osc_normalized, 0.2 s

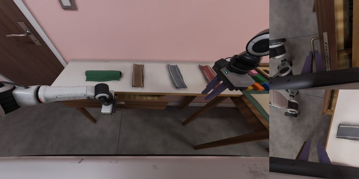R 403 -365 901, 0 0 -100, 100 -2 0, 24. L 413 143 698, 12 -1 -99, 99 -2 12, 10. Base. Head 0 52. Camera 146 0 1276, 61 0 -79, 0 -100 0

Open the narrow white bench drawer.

[0.000, 0.000, 0.000, 0.000, 0.000, 0.000, 0.62, -0.112, -0.001, 0.000, 0.009, 0.030, -0.001, 1.00, 0.000, 0.000, 0.000, 0.000, 0.000]
